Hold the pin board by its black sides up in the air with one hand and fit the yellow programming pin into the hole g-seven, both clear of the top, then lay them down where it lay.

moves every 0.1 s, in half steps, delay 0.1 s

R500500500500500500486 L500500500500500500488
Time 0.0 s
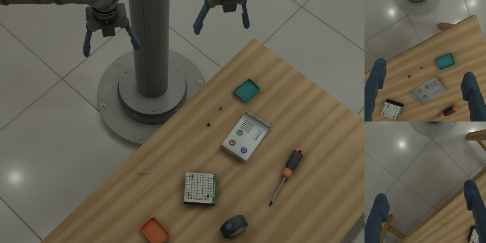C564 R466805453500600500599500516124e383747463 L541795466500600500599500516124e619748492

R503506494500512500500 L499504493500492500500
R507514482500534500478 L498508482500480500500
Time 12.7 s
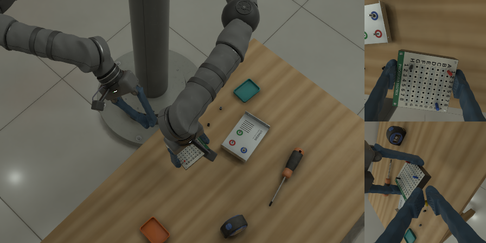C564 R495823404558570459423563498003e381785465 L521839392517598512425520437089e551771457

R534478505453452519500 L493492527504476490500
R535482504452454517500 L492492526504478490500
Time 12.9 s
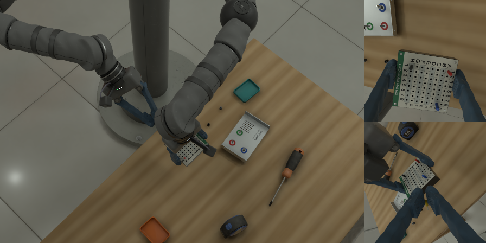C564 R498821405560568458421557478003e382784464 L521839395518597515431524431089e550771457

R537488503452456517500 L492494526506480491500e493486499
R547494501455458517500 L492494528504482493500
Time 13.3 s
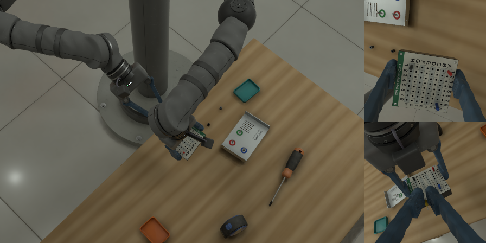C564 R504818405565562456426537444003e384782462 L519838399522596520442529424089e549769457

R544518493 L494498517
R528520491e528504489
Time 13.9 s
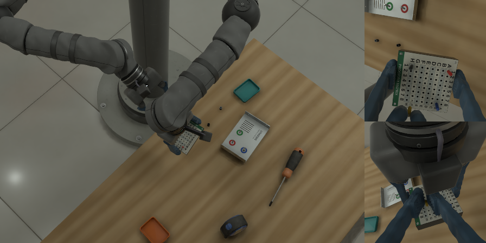C564 R514822404566560456431526432003e391782459 L518837402522595521445530422089e551769457

hold
R500502500
R500506500501500501500
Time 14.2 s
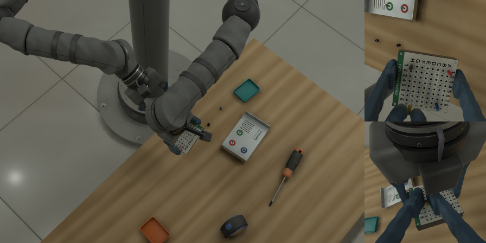C564 R514822404566560456431526432003e391783458 L518837402522595521445530422089e551769457

hold
R500506500
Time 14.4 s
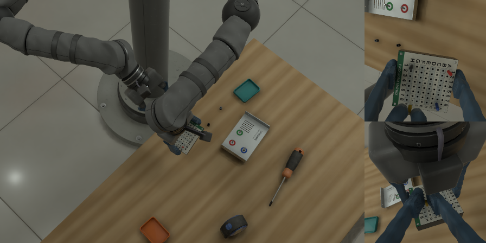C564 R514822404566560456431526432003e391783458 L518837402522595521445530422089e551769457

hold
hold
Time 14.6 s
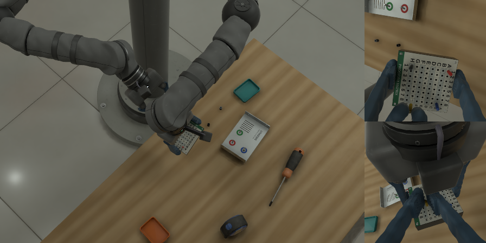C564 R514823404566561456431526433003e391783458 L518837402522595521445530422089e551769457

hold
R500502500
R501504501
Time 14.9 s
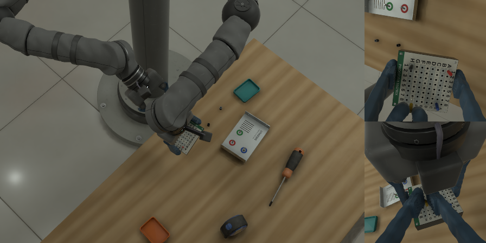C564 R514823404566561456431526433003e391783458 L518837402522595521445530422089e551769457

R500506503
R500506503
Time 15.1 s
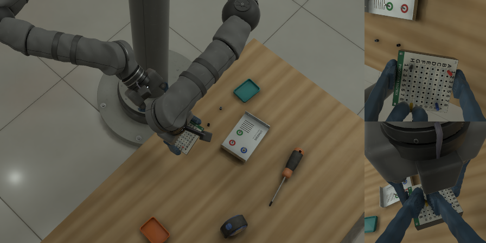C564 R514823404566561456431526433003e391783458 L518837402522595521445530422089e551769457

R500508503
R500508503
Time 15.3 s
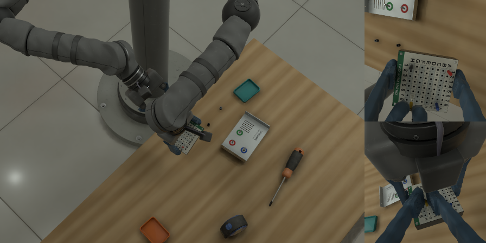C564 R514824404566561456431526433003e391783458 L518837402522595521445530422089e551769457

hold
hold
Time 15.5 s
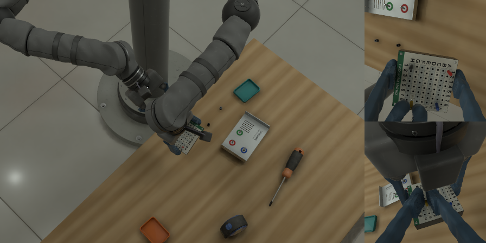C564 R514824404566561456431526433003e391784459 L518837402522595521445530422089e551769457

hold
R501506501 L500498500
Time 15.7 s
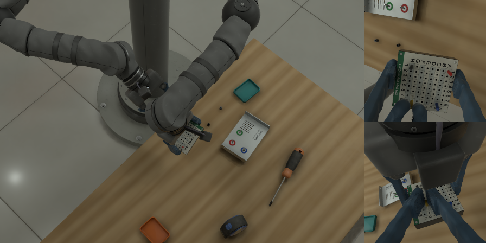C564 R514825405566561456431526433003e391784459 L518837402522595521445530422089e551769457

R500510503
R501514504
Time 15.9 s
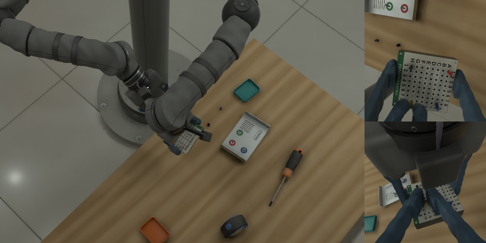C564 R514825405566561456431526433003e391784459 L518837402522595521445530422089e551769457

R500518506
R501518507
